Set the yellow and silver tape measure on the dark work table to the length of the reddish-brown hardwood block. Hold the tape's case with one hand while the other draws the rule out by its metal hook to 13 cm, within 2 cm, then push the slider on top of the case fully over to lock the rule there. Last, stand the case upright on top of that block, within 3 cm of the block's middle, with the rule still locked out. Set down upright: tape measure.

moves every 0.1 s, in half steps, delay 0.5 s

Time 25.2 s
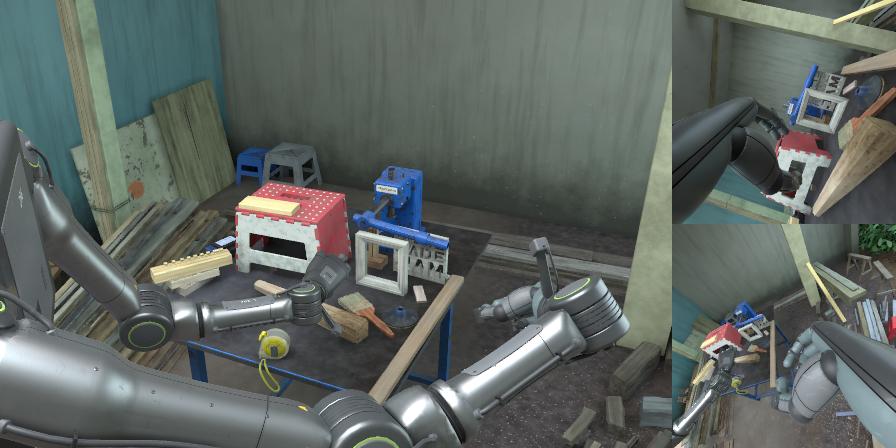C527 R555655474431552551568522570009t521537628i521575629m508552589r488548579l474547571e500643392 L488724613475561575436548439066t518486648i528403649m508402649r488452579l475453571e402691531

R488542480508498501500 L432530473458452505500
R491534483506498499500 L440528480470466503500
R491526485506500499500 L453526488480478503500
R494516489 L471516495
hold
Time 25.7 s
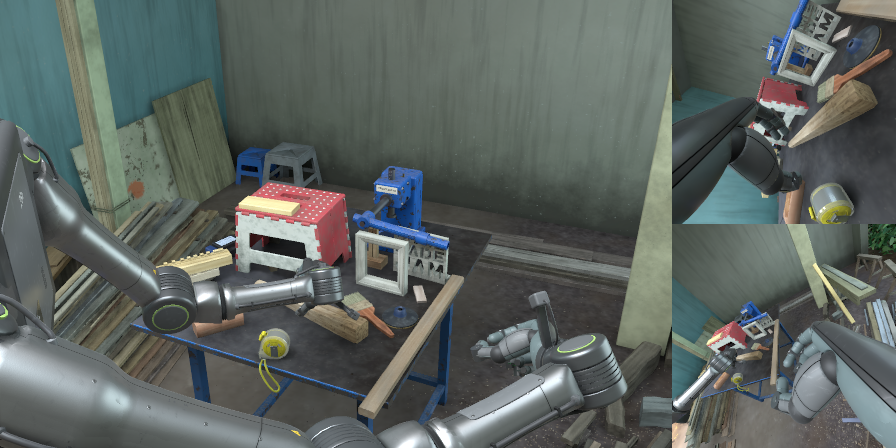C527 R553668469429548552566517574009t521537628i521575629m508552589r488548579l474547571e497650388 L476733606450579535469521407066t518486648i528403649m508402649r488452579l475453571e412684536

L496500499498498500500
hold
hold
hold
hold
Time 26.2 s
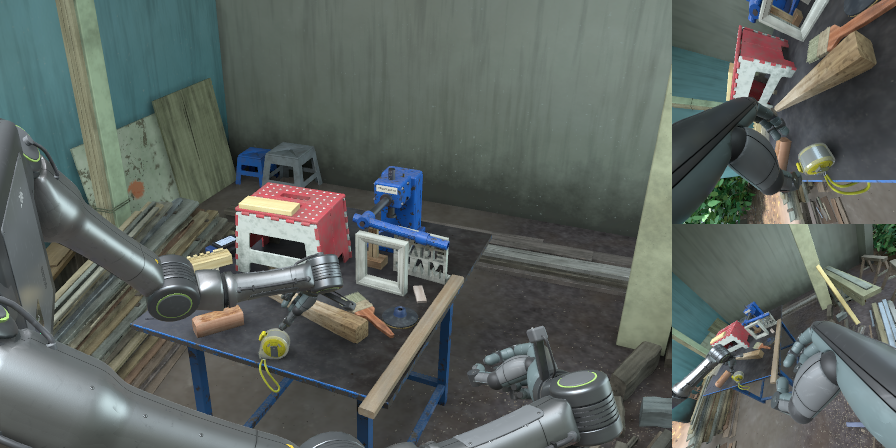C527 R552675466429546553565513575009t521537628i521575629m508552589r488548579l474547571e495653386 L465740601443582506491501400066t518486648i528403649m508402649r488452579l475453571e412682542

hold
R493496497 L497494496
hold
R493496497
R495496497
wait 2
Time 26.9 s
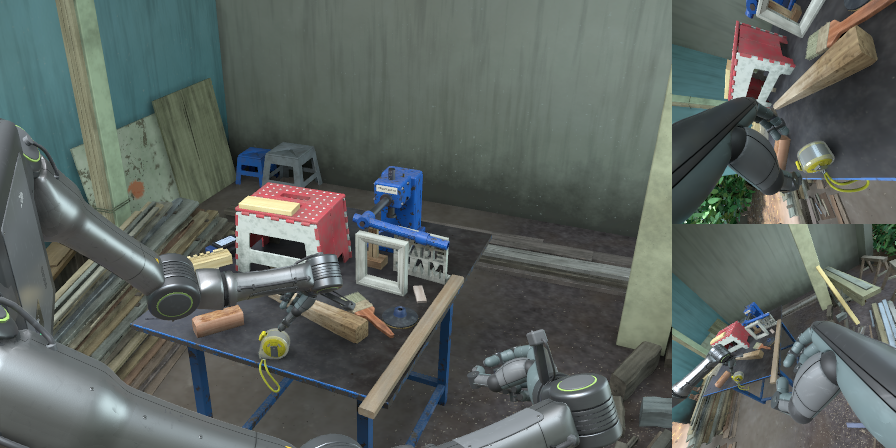C527 R552676466429546553565513575009t521537628i521575629m508552589r488548579l474547571e495654386 L464740601443582504492500400066t518486648i528403649m508402649r488452579l475453571e412681542

L494510499
L490526500
L482548499500502500500
L476562500
L467568500
L462568501
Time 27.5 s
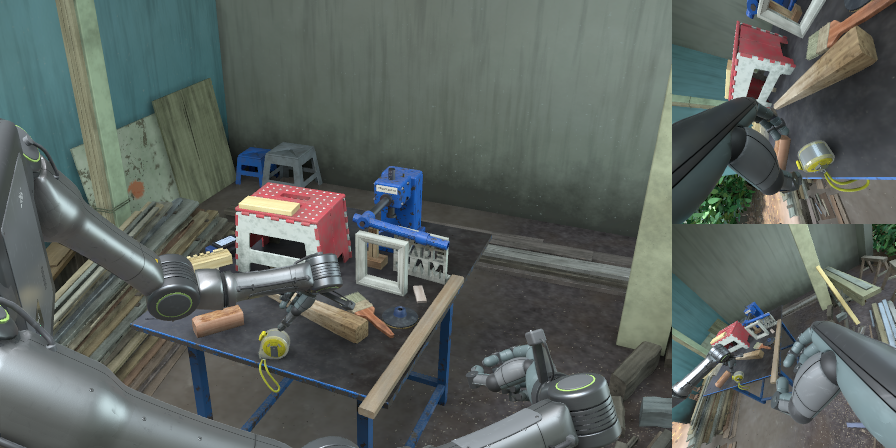C527 R551675465429546553565513575009t521537628i521575629m508552589r488548579l474547571e494654385 L464740601443582504492500400066t518486648i528403649m508402649r488452579l475453571e412681542

L460562501
L462554501
L468542502
L474532501
L482518499
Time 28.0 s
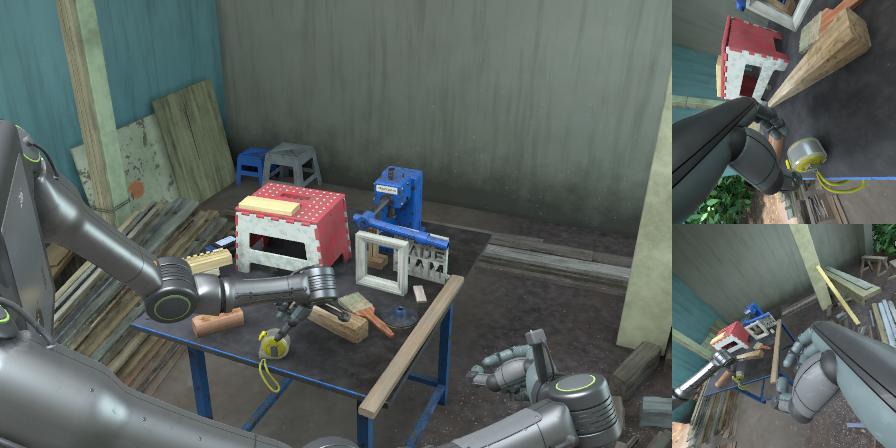C527 R551675465429546553565513575009t521537628i521575629m508552589r488548579l474547571e494654385 L461749601443582505491500400066t518486648i528403649m508402649r488452579l475453571e411683541

L490508500
hold
hold
hold
Lt500498500i500502500m500501500
